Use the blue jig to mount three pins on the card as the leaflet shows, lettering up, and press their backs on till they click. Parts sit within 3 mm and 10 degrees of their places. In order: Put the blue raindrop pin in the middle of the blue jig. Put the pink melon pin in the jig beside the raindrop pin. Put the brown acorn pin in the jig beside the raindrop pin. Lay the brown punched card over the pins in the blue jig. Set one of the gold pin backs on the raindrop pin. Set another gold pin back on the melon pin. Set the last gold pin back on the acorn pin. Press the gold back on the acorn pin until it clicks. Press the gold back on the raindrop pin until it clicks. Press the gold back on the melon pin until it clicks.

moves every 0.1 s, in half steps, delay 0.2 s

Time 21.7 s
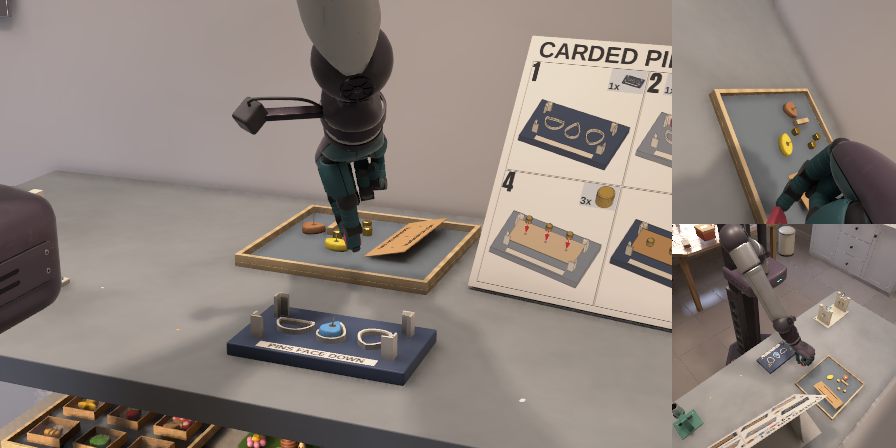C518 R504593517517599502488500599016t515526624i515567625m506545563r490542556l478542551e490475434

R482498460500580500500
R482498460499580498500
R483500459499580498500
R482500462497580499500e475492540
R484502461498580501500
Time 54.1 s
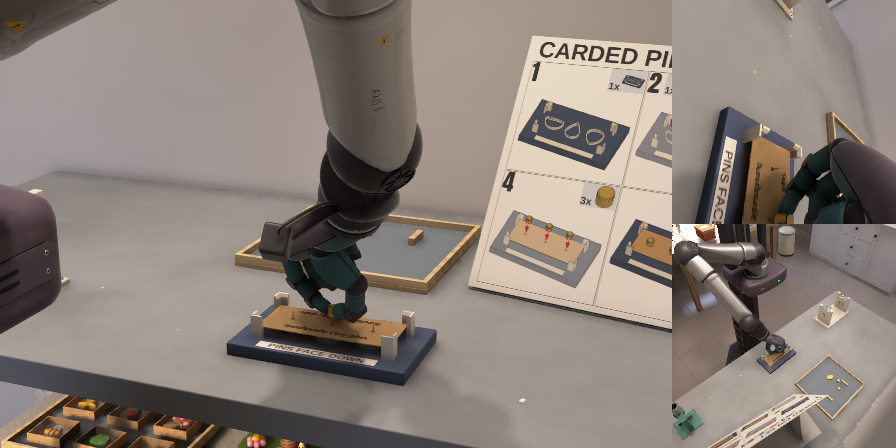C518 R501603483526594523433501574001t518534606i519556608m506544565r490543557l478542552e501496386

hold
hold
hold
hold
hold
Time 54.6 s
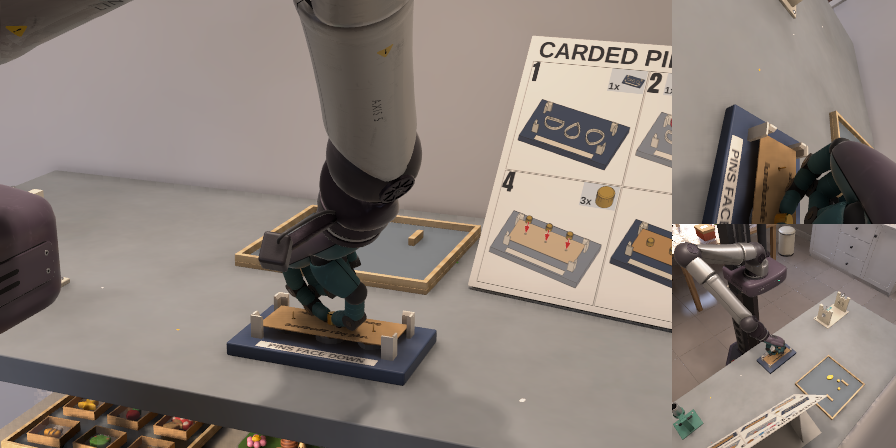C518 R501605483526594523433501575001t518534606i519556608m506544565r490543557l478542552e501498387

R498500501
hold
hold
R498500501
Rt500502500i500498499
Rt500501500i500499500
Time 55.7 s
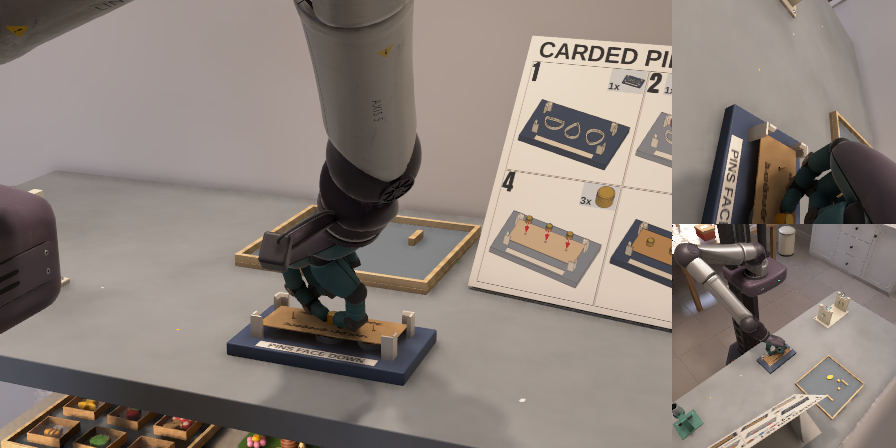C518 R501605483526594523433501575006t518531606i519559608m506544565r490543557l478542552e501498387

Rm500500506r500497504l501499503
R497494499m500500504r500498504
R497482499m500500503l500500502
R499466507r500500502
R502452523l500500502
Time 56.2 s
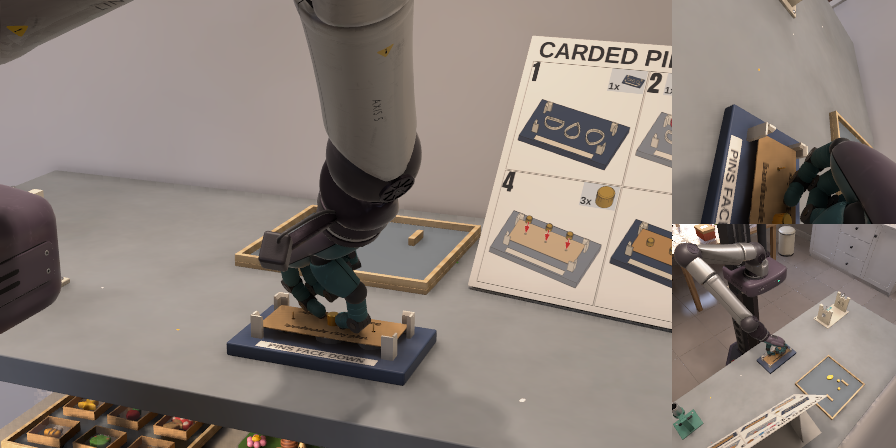C518 R501605483526594523433501574011t518529606i518565608m506543573r490539563l478540556e501498387

R504450551r500501502
R508458589l500500502
R512472618
R514484636502502499500
R513494639l501500501
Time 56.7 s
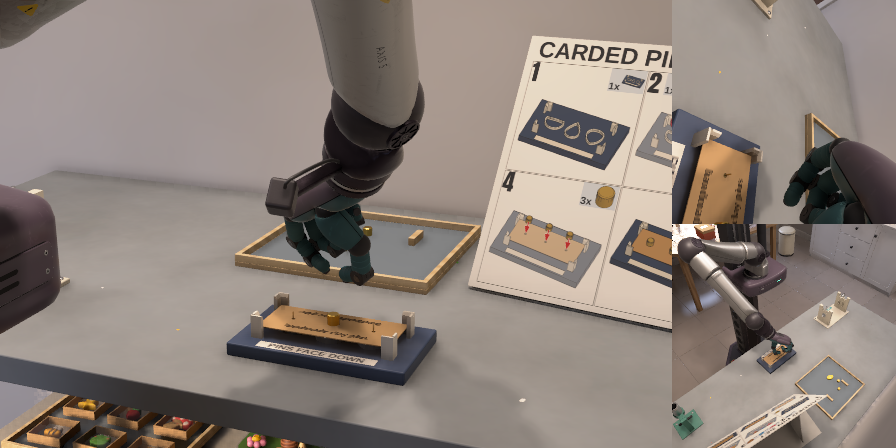C518 R502596494526594523433501574010t518529606i518565608m506543574r490540565l478540558e501492393

R513500639502502499500
R513502637
R513506637502502499500
R514508636
R514512636502502499500
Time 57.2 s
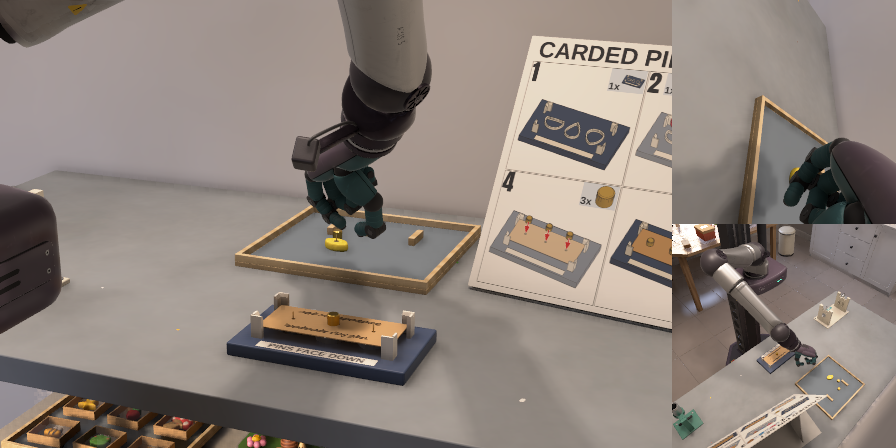C518 R507595525526594523434500575010t518529606i518565608m506543574r490540566l479540559e504495420

R514516636
R514522635502502499500
R510528618
R507534587
R504530551501502497500
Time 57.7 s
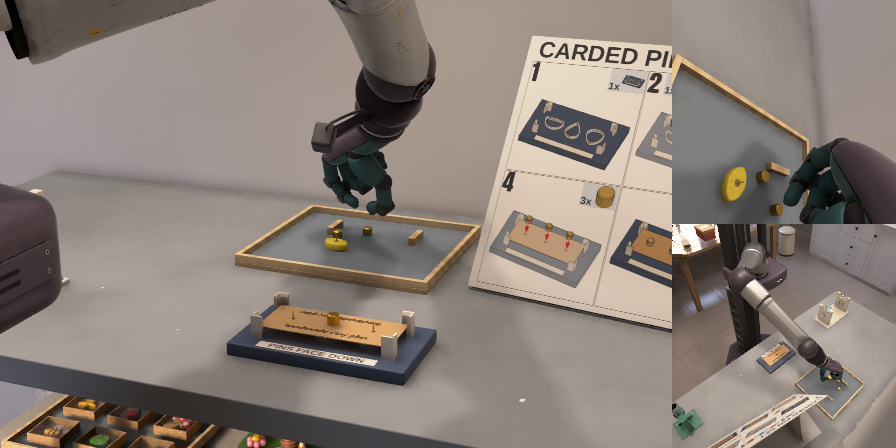C518 R511599556526594523435500576010t518529606i518565608m506543574r490540566l479540559e501507446

R504518522
R501506506
hold
hold
hold
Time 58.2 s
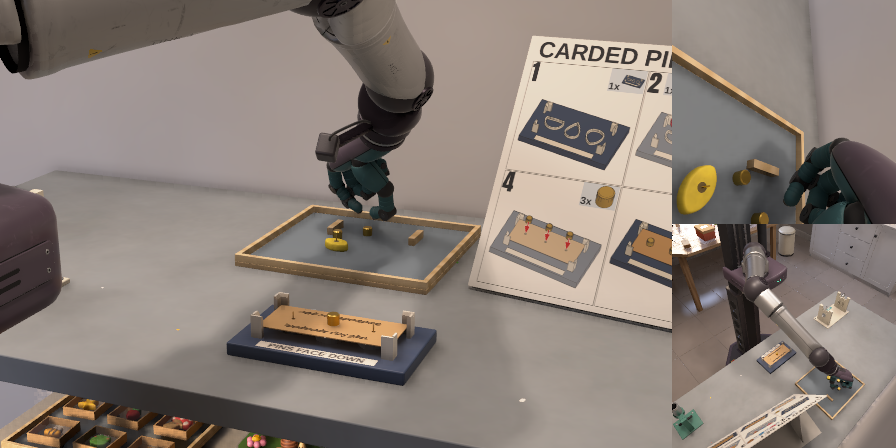C518 R512604565527593523436500577010t518529606i518565608m506543574r490540566l479540559e498516457

hold
R499498498
R501496497
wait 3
R497510499
R497520499
R497528499
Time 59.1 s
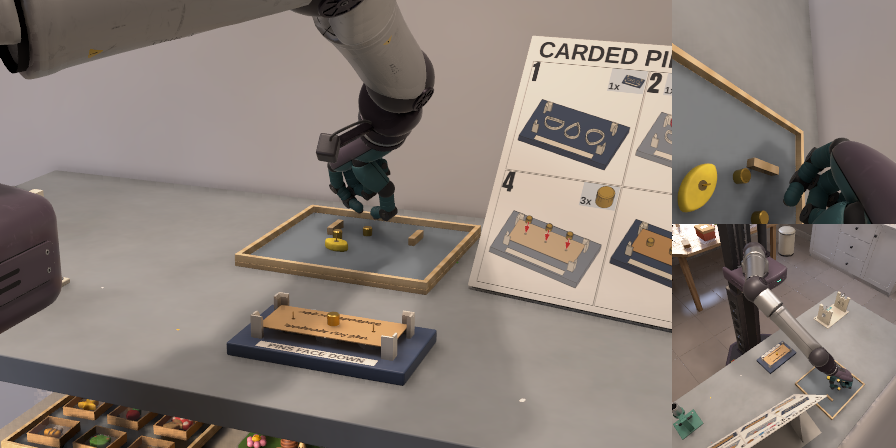C518 R512604565528593523436500577010t518529606i518565608m506543574r490540566l479540559e498516457

R499526498
R498522496
R499514498
R499506498
hold
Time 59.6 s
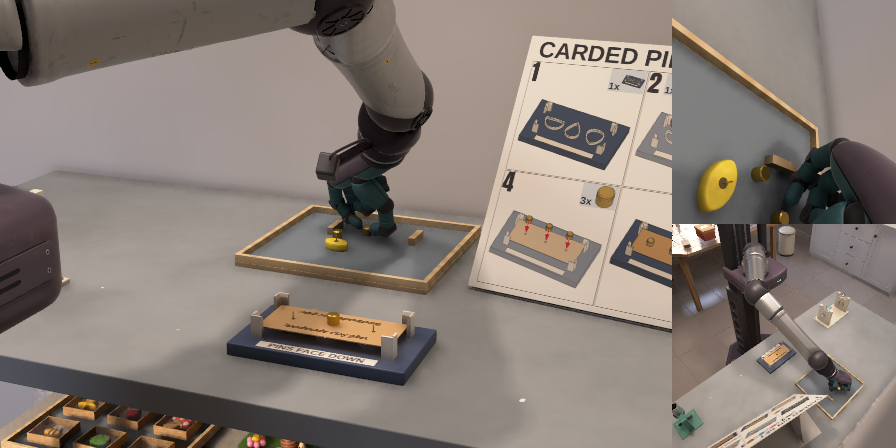C518 R512609565528593523436500577010t518529606i518565608m506543574r490540566l479540559e498519458

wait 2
Rt499505500i500495500
hold
Rt500504500i501494500
Rt500502500i501494500
Ri501494500
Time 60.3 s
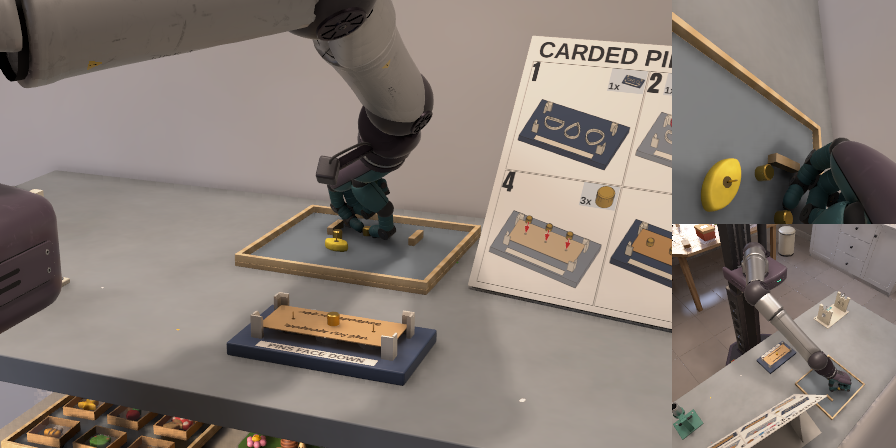C518 R512610565528593523436500577005t517532606i518562608m506543574r490540566l479540559e498520458

Rt500497500i500497500
Rt500500499i500498498
R499500498t501504497i501496496m500500497r500500497l500500498
Rt501508496i501494496
Rt501504498i501497498m500500497r500500497l501500497
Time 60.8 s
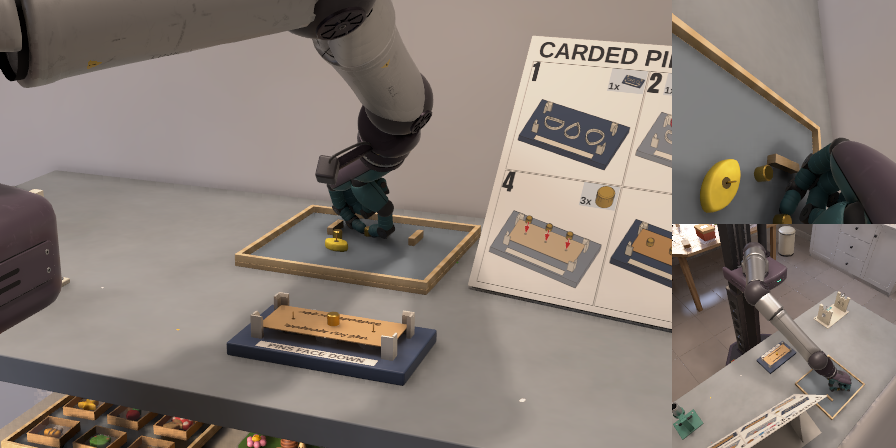C518 R512610565528593523436500577003t517532607i518557608m506543574r490540566l479540559e498520458

R497496499t500502499i500497499m500500497r500500497
R497490499m500500497r500500497l500500498
R499482498m500500497r500500497l500500498
R499474498m500500497r500501498l500500498
R499474498
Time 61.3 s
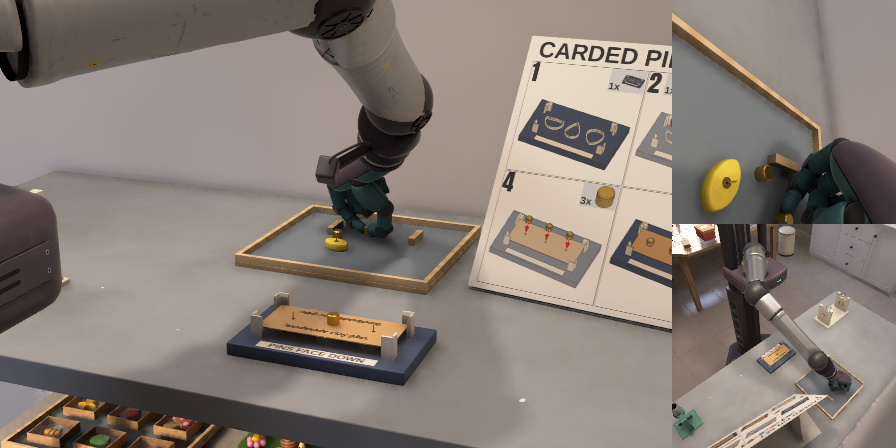C518 R512610565528593523436500577001t518534606i518557608m507543569r490540561l479540556e498520458

R499482498m500501498r500501499l500501498
hold
Rr499501499
hold
hold
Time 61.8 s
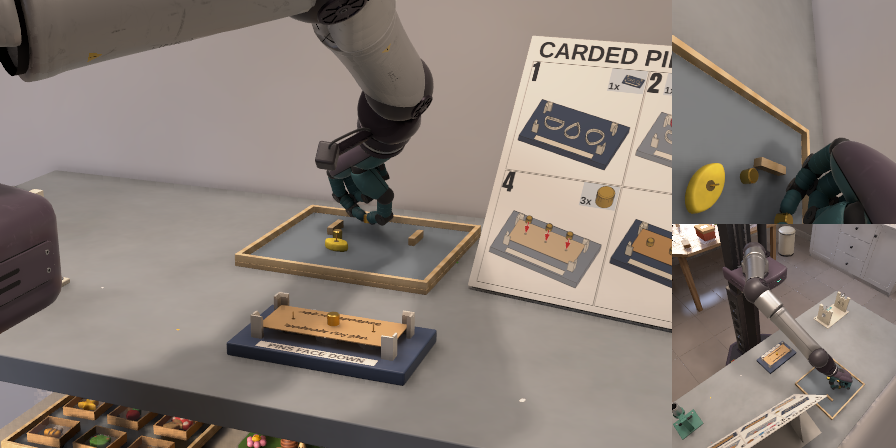C518 R512606565528593523436500577001t518534606i518557608m507544566r490541559l479541553e498517458

R494476483500506500500
R490456465500512500500
R483446429502526499500
R473456398500538500500t500503499i501495498m500500499r500501499
R468472374500546500500m500500498l500501499
R467482366500548500500t500504498i501494497r500501498
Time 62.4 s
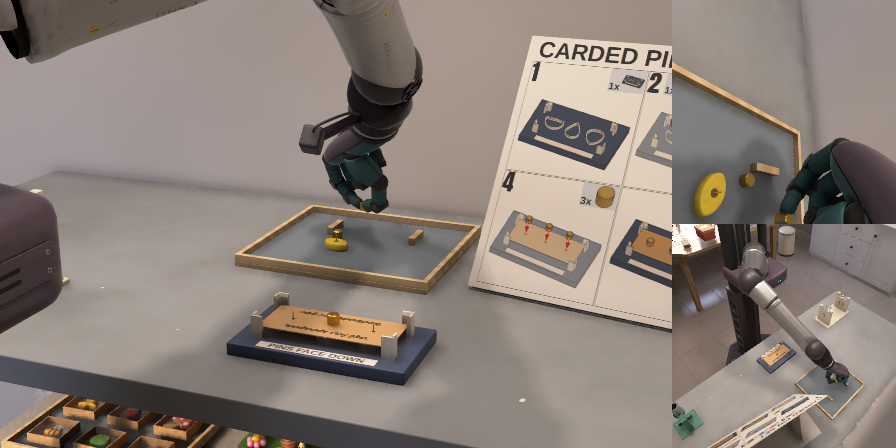C518 R510599558530593520444500583001t518534606i518557608m507544566r490542558l478541553e498507453

R466490364500548500500t500505497l500501499
R467492366499550498500t500506497i501493496m500501499
R467496366497550499500l500500499e424404502
R467498366497550499500t501508497i502491496r500501499
R468502363497550499500
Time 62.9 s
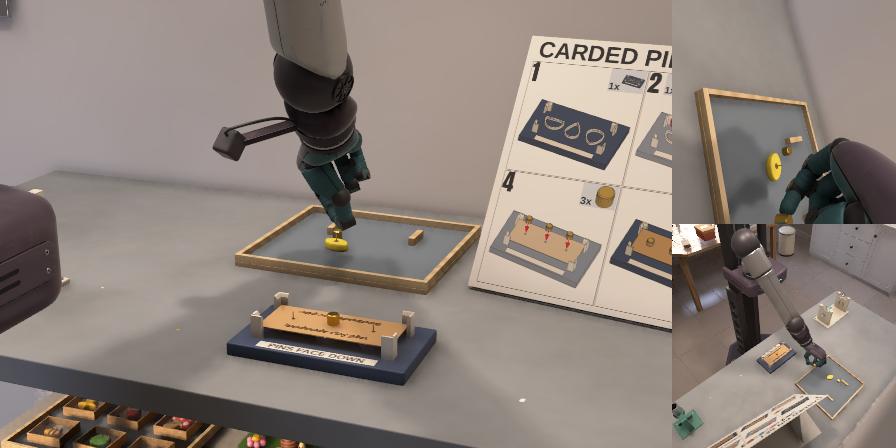C518 R502596528536593509478500598001t517534606i518556608m507545563r490543557l478542551e488478445

R466506364499550498500
R467512366499550498500
R467518372497546499500
R474526400497536499500e498504510
R482530431497524499500e513518514
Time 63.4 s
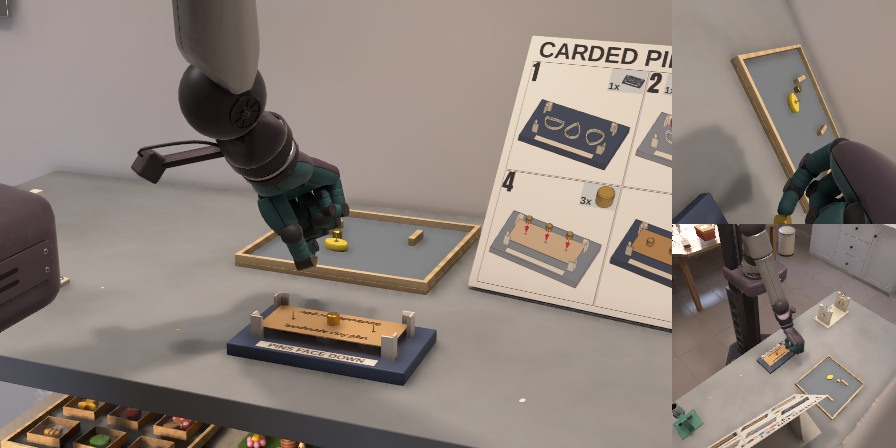C518 R495597498537593494516499599002t517534607i520555608m507545563r490543556l478542551e476465444

R490526463497514499500e515520513
Rt502506497i500495497e507510510
Rt502504498i500497498
Rm500499501r500499501l501500501
hold
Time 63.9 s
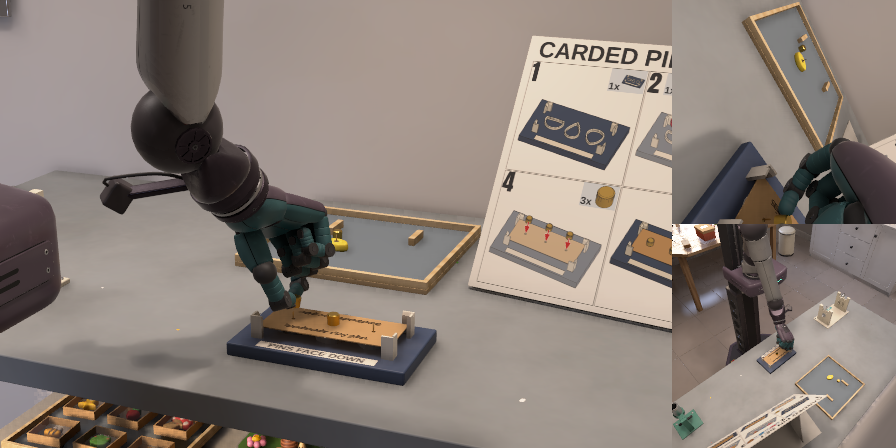C518 R492602486536593488531501595002t517534607i519556608m507545563r490543556l478542551e477467446

Rm500499502r500499502
hold
hold
R498500501
hold
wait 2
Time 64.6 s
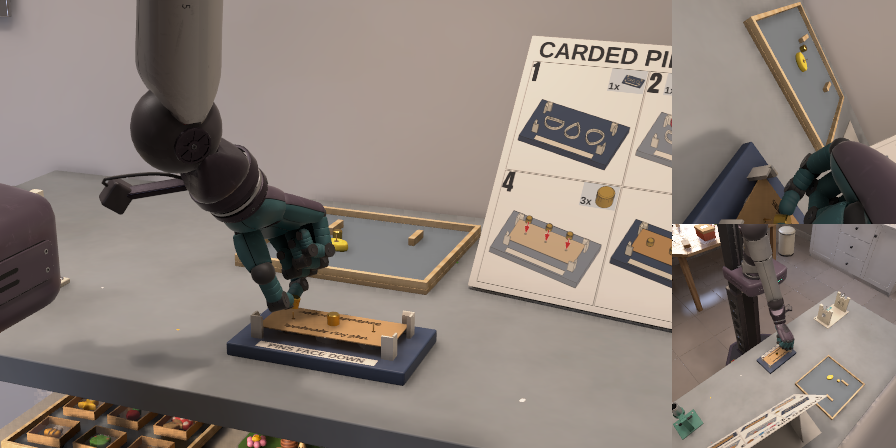C518 R492602486536593487531501595001t518534607i519556608m507544565r490542558l478542552e477467446

R501504497
R501508497
R501510497
R501510497
R499510498
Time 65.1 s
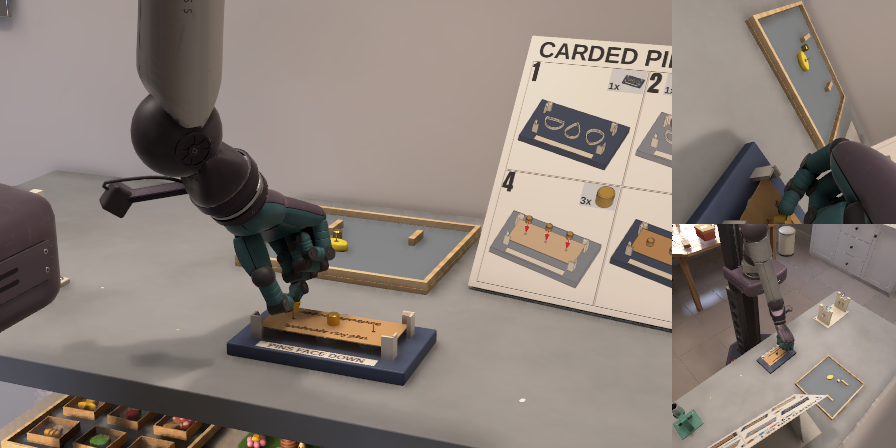C518 R492603486536593487531501595001t518534607i519556608m507544565r490542558l478542552e477468447

R499510498
hold
hold
Rl500499501
hold
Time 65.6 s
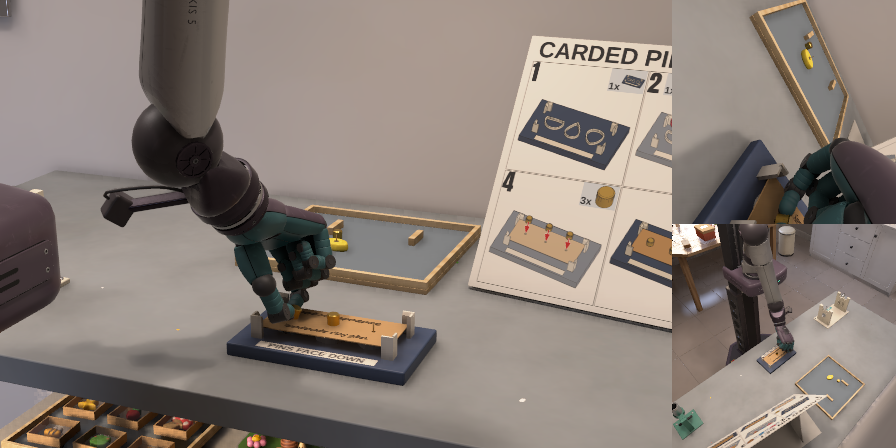C518 R492605486536593487531501595001t518534606i519556608m507544565r490542558l478542552e479470448

hold
Rt500502499i500498499
Rt501500500i500499500l500501499
Rt500498500i500502500
Rt500495501i500505500
Rt499492501i499510499m500500502r500500502l500500501
Rt500495500i499508500m500499505r500498503l500500503
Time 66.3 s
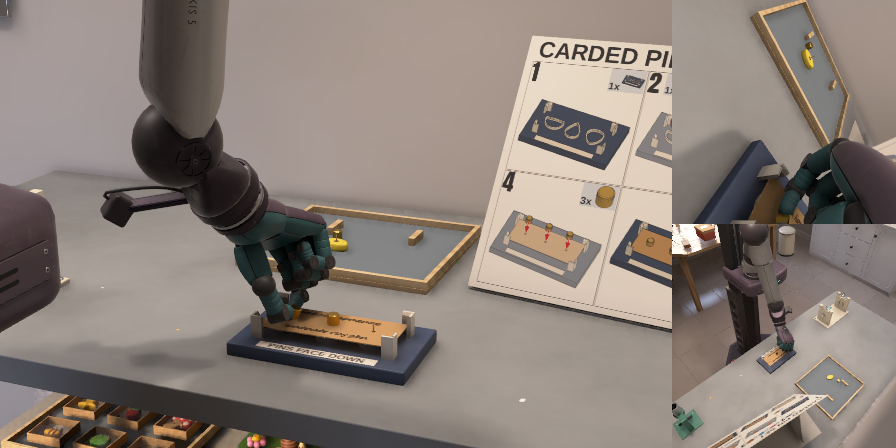C518 R492605486536593487531501595003t518533606i519557608m507544565r490542558l478542552e479470448

Rt500500499i499504500m500500506r500498504l501498505
Rm500500506r500498504l501499503
R499492498
R499480498m500500503r500500502l500500502
R501464506500502500500r500500502
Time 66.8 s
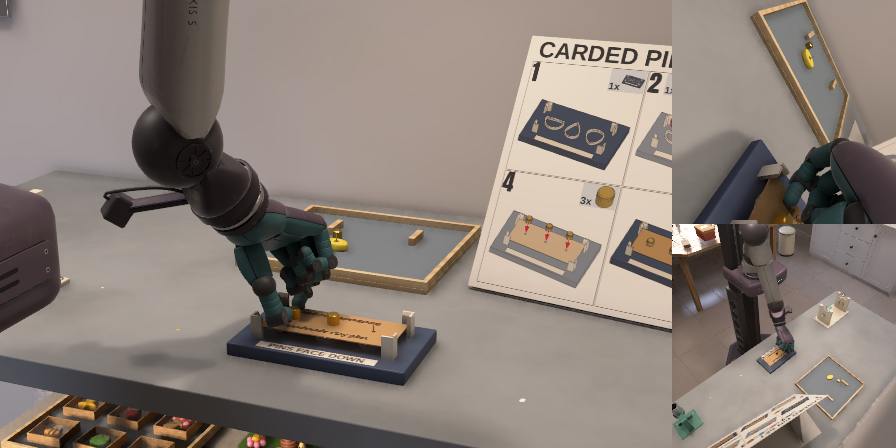C518 R492605486536593487531501595011t518529606i518565608m507544572r490540563l478540556e479470448

R503452521500504500500
R507450548500510500500r500500502l500500501
R512460583500516500500
R513474611500522500500e434494563
R513486624501524502500l501499501
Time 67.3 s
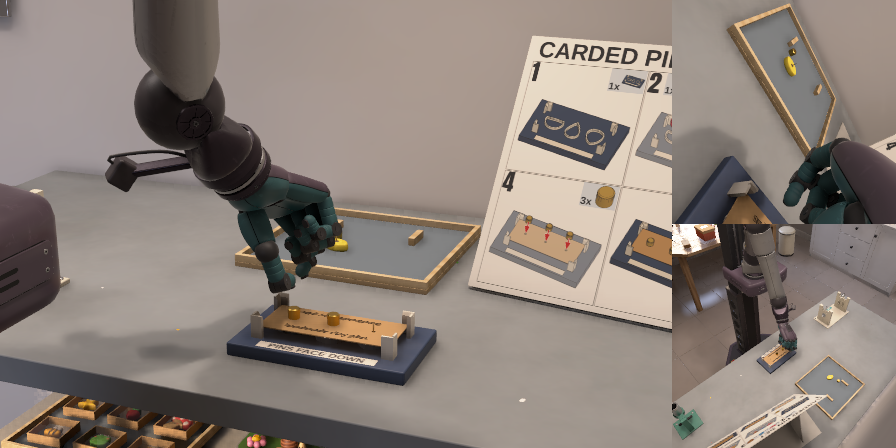C518 R493597491535593486535501594010t518529606i518565608m507544574r490540565l478540558e472463447

R513494628501526502500
R513498628503526501500
R513502628502526499500e450544582
R515506628502526499500e472554572
R514510626502526499500
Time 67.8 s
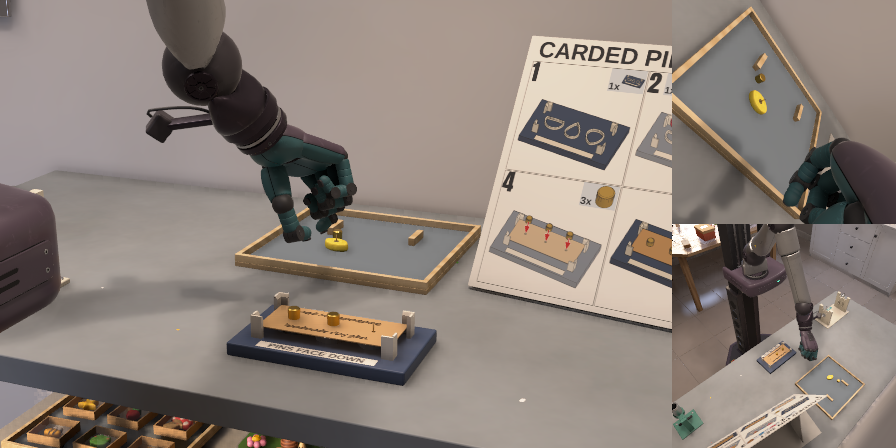C518 R497595518531593480552501586010t518529606i518565608m507544574r490540566l479539559e458465464

R516512625503524501500
R513518624503524501500
R515524623503524501500
R513530604502522499500
R511534576502516499500
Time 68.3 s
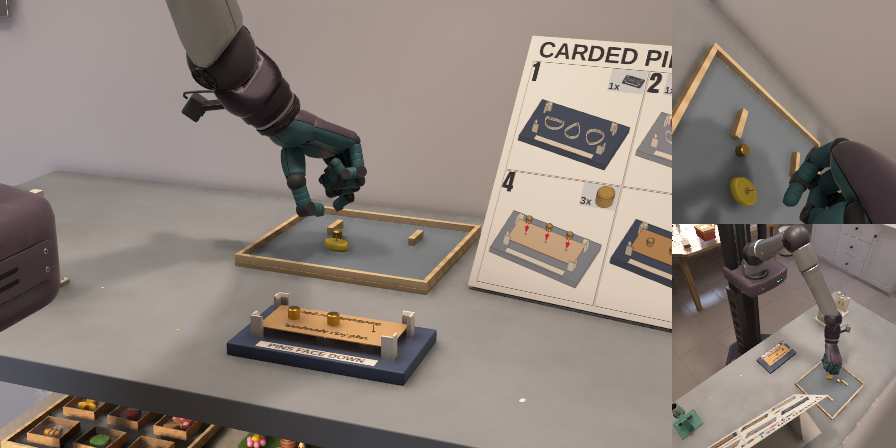C518 R500598547527593475567501574010t518529606i518565608m507544574r490540566l479539559e456480478

R507528543502510499500
R502516519
hold
hold
hold
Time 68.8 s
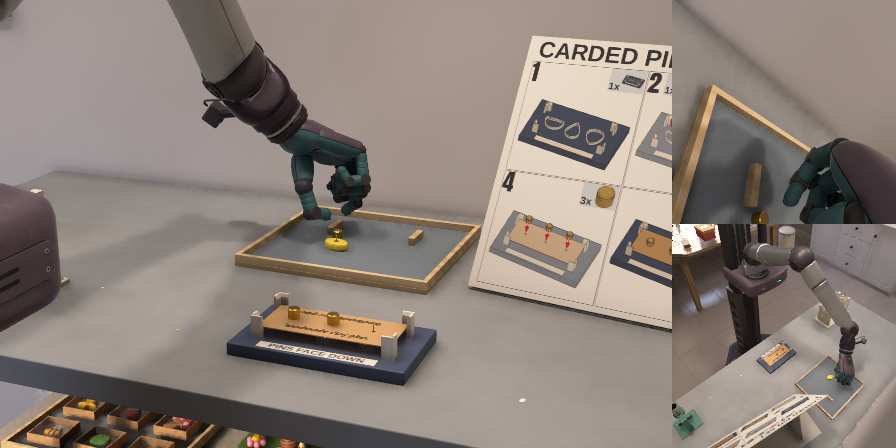C518 R502604560524593473574500567010t518529606i518565608m507544574r490540566l479539559e458496487

hold
hold
R503498497
hold
hold
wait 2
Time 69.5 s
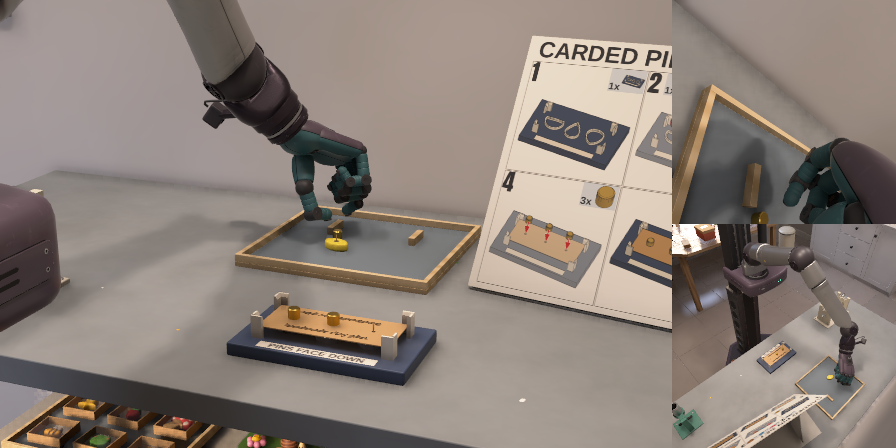C518 R502604560524593473574500567010t518529606i518565608m507544574r490540566l479539559e458497487

R499508498
R499520498
R499528498
R499526498
R499520498
R498514496
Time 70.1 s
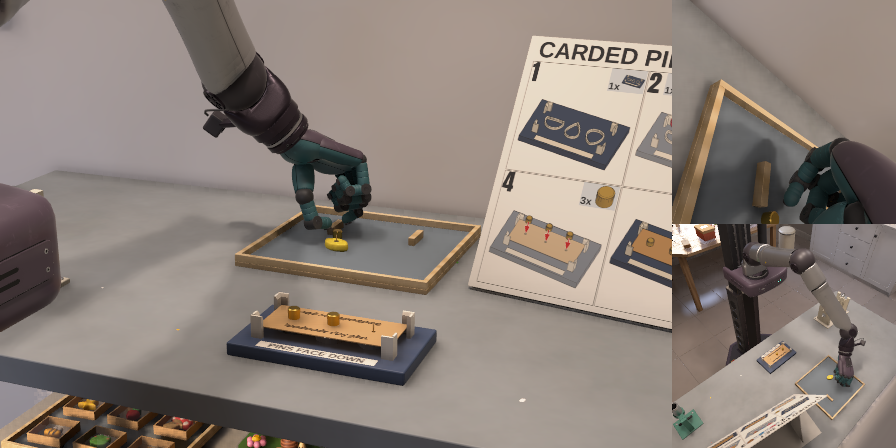C518 R502607561524593473574500567010t518529606i518565608m507544574r490540566l479539559e458499488

hold
R501502497
R501500497
hold
hold
Rt499505500i500495500
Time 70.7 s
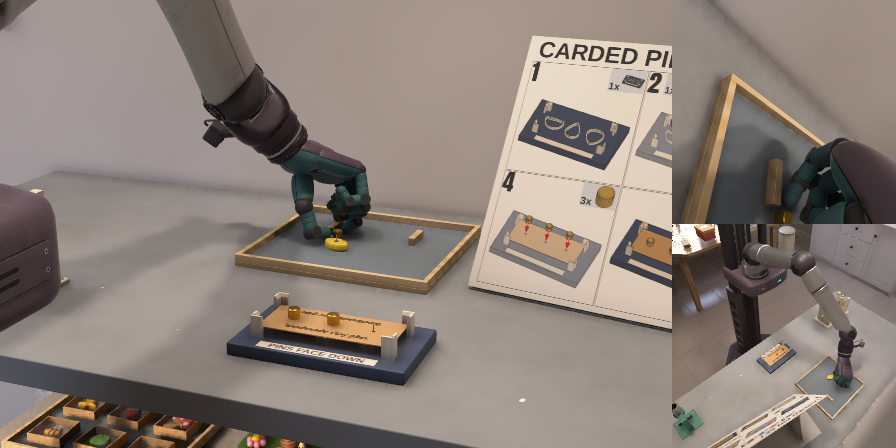C518 R502610560524593474574500567010t518529606i518565608m507544574r490540566l479539559e458501488

hold
Rt500504500i501495500
Ri500495500
Rt500501500i500495500
Rt500497500i500497500
Rt500500499i500498498m500500499r500501499
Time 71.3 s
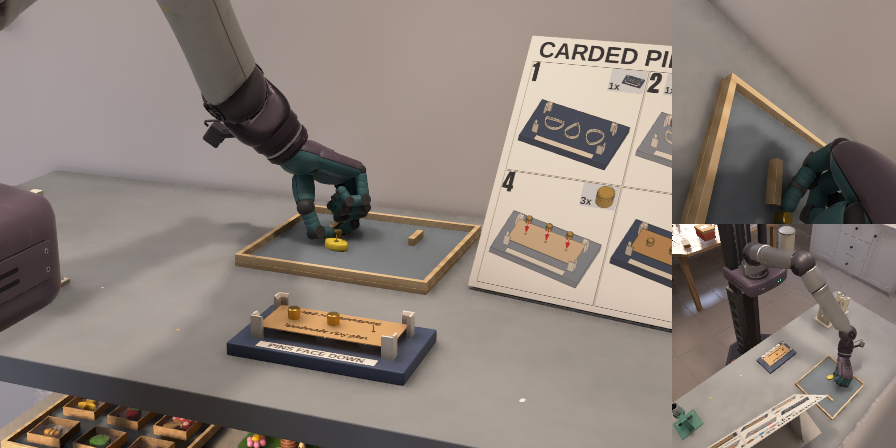C518 R502610560524593473574500567002t518534606i518558608m507544574r490540566l479539559e458501488

Rt501504497i501496496m500500497r500500497l500500498
Rt501508496i501495496
Rm500500497r500500497l501500497
R499496498t500506498i501493497m500500497r500500497
R499492498m500500497r500500497l501501498
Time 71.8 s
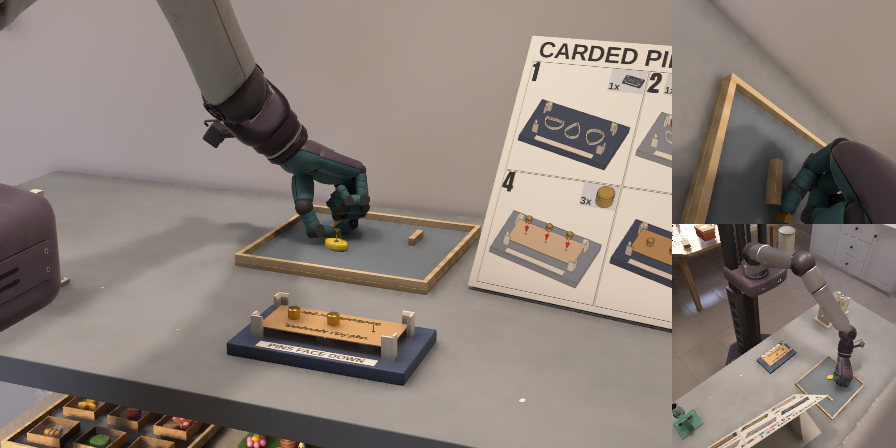C518 R502610560524593473574500567001t518535605i519557607m507544571r490540564l479539558e458501488

R499484498t500506498m500500497r500500497l500500498
R501474497t501507497m500500497r500500497l500500498
R501474497
R501482497m500500497r500501497l500501498
hold
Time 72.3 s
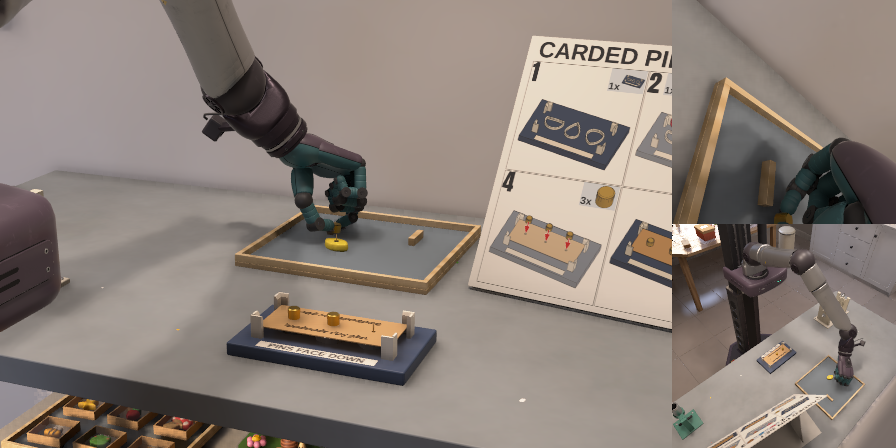C518 R502607560524593474574500567000t518535605i518557608m507544567r490540559l479540554e458499488

hold
Rm500501498r499501499l500501498
hold
R500486491500498500500
R503468479500496500500r500502499
R507454453500492500500
R512454420500486500500e496414458
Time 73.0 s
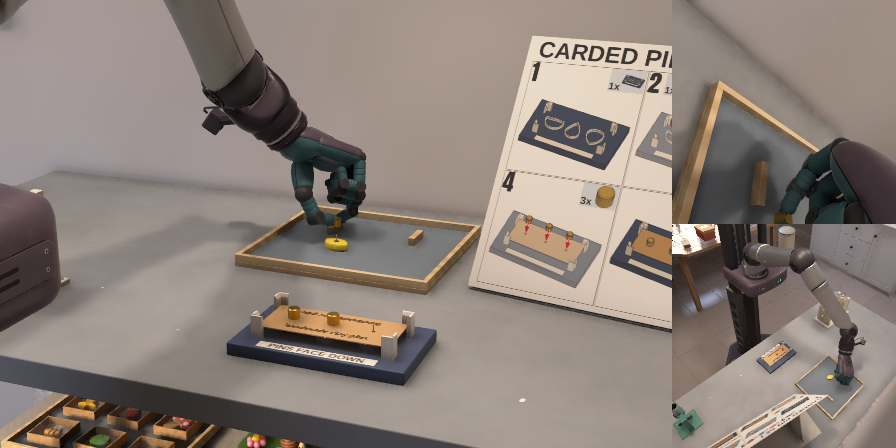C518 R502605560524593473574500567001t518535605i518557608m507545563r490541557l478541551e458498487

R514464392500482500500
R515474379500480500500
R515484374500478500500
R515490374498478501500
R515494374498478501500e512448446
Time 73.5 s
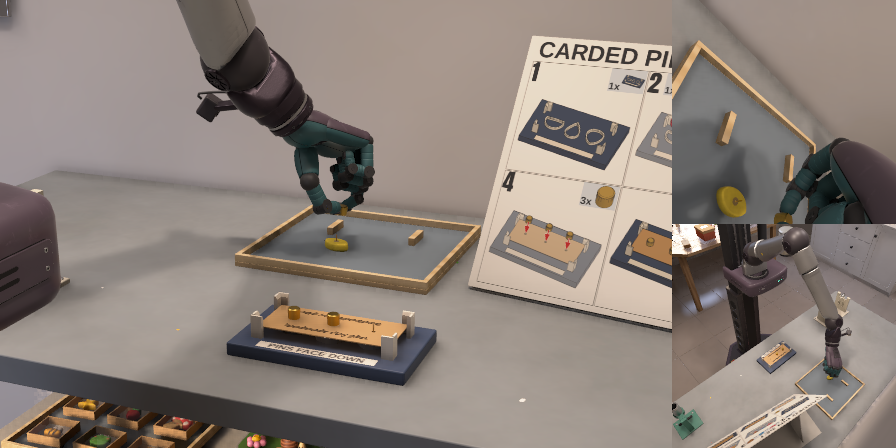C518 R504597543528593477566499575001t518535605i518557608m507545563r490543556l478541551e457480478

R514498372498480501500e542456432
R516500372498480501500e565464417
R515500374500478500500
R516502376500476500500
R514504377500476500500
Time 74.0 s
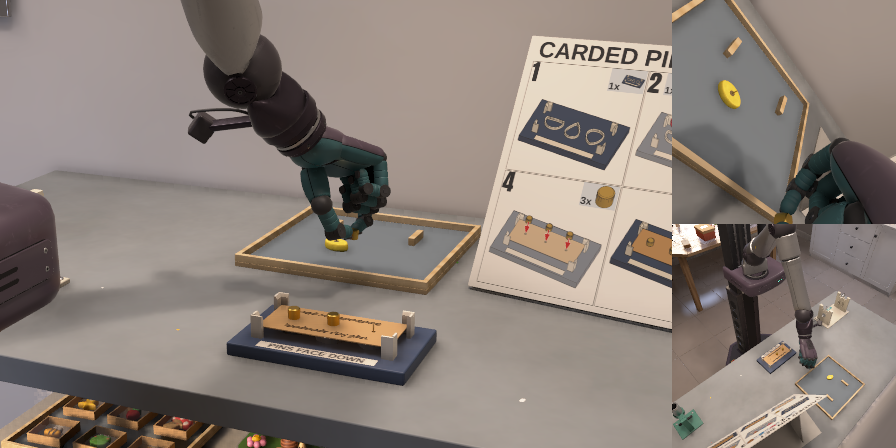C518 R507596516531593481553500585001t518535605i518557608m507545563r490543556l478541551e462468464

R514508377500478500500
R515514379500478500500
R511520394500480500500
R508528422500486500500
R503526454500492500500
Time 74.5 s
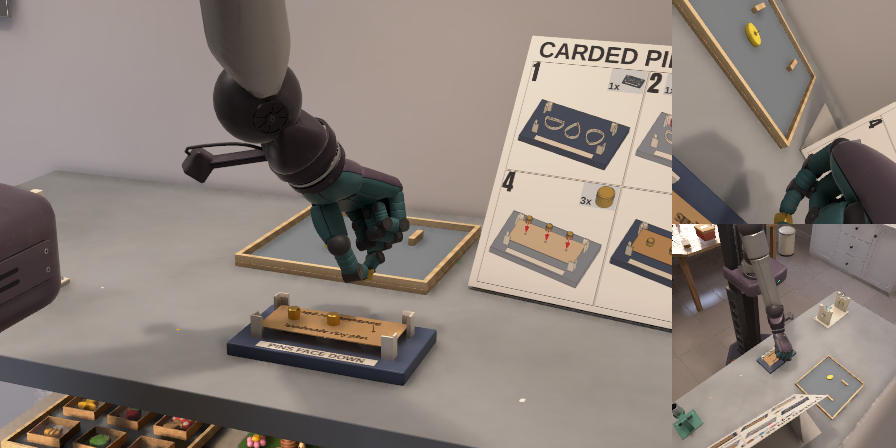C518 R510597488535593486538500593001t518535605i518557608m507545563r490543556l478541551e478465440

R500516480
hold
R498500496
hold
hold
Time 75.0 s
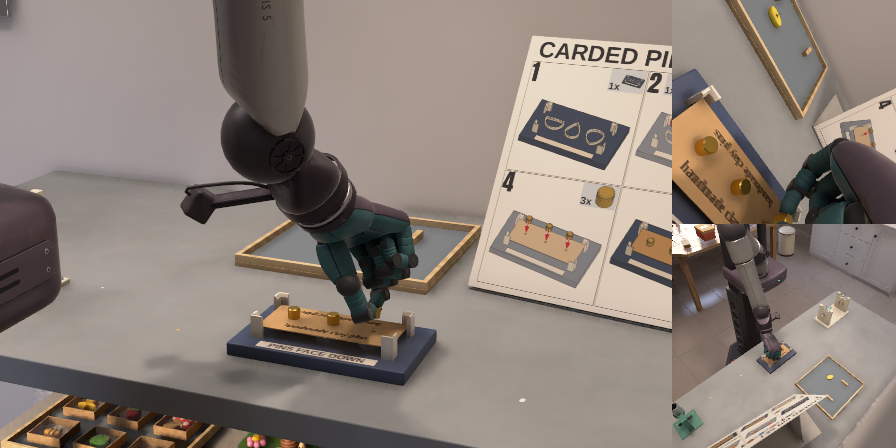C518 R511601478535593488531500595001t518535605i518557608m507545563r490543556l478541551e485468431

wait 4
R497504499
R497508499
R497512499e513512499
R497512499
R499510498
R499508498
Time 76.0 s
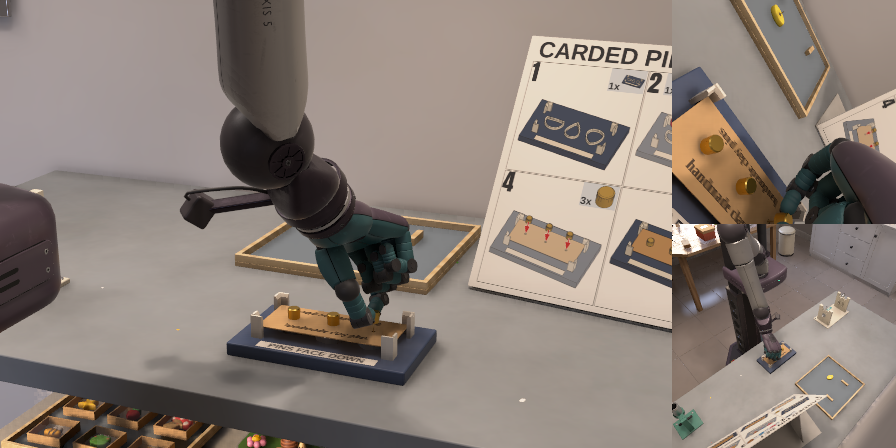C518 R511603478535593488532500595001t518535605i518557608m507545563r490543556l478541551e486469431

R499506498
hold
hold
hold
hold
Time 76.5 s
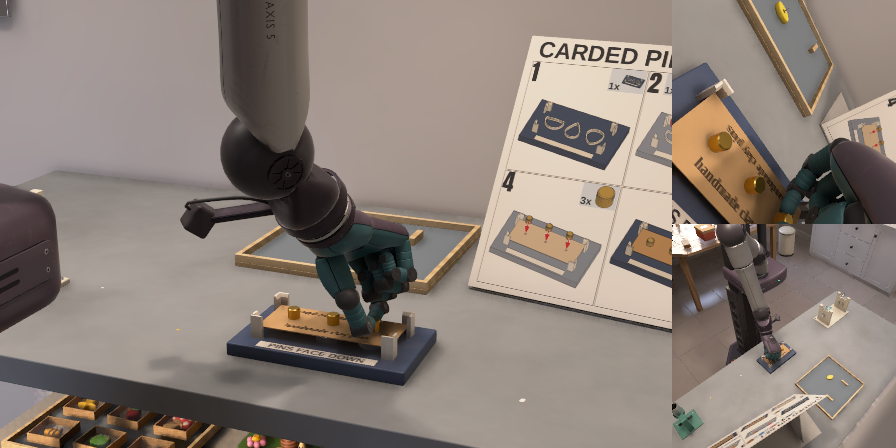C518 R511605478535593488532500595001t518535605i518557608m507545563r490543556l478541551e488471431

Rt500503499i501496498
Rt500501500i500499500
Rt500498500i500502500
Rt500495500i499504500
Rt500495501i499505500
Rt500497500i499505500m500500501
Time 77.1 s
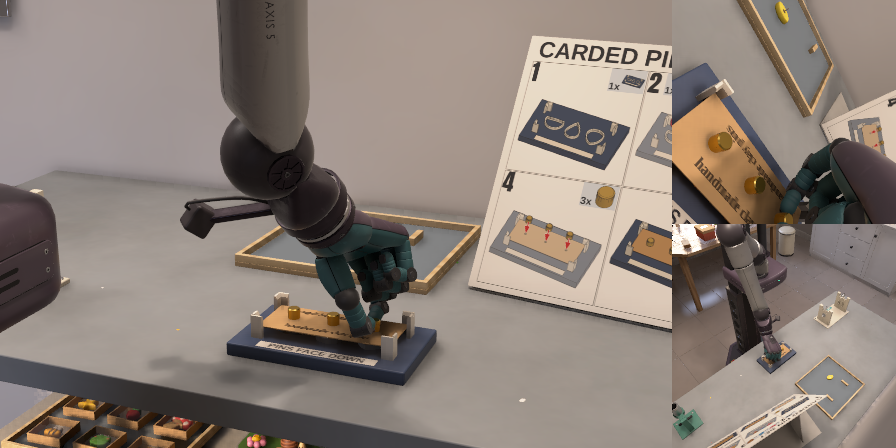C518 R511605478535593488532500595002t518534606i518557608m507545563r490543556l478541551e488471431

Rt500500501m500499505r500497503l501498503
Rt500501500m500498507r500498506l500498505
R497492499m499498508r500499505
R497480499m499500506r500500503
R498468496507498506500r500500502l501500502
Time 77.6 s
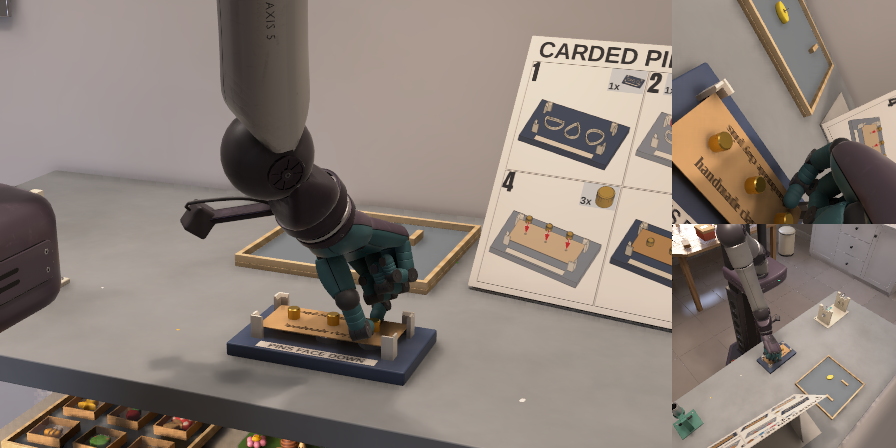C518 R511605478535593488532500595008t518530606i518563608m507544567r490540559l479540553e488472431

R498466492519494513500r500500502
R501466484536492521500m500500502r500500502l501500502
R502468481548490528500r500500502l500500502e546554294
R504470480554492532500r500500502e538586271
R505476482550494528500r500500502l500500502e522606285
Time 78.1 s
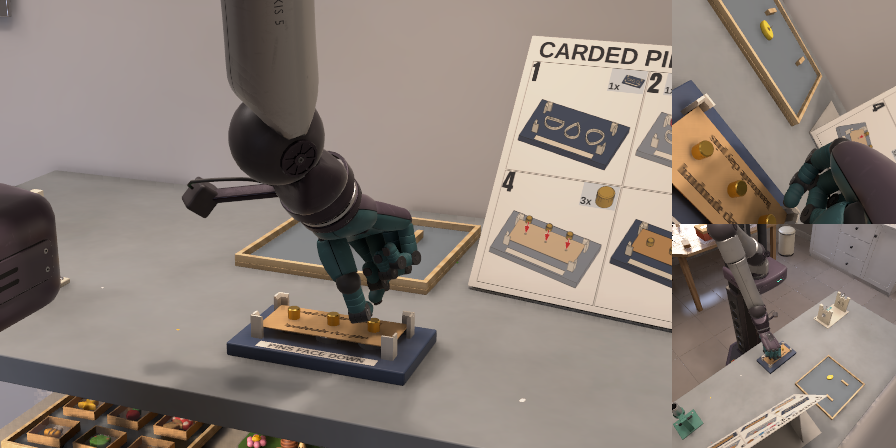C518 R511600478529596498529493595008t518531606i518564608m506543573r490541563l479539557e489470418

R504484485540498521500e508614316
R503490492526498512500e498584382
Re497546442
hold
R498500501
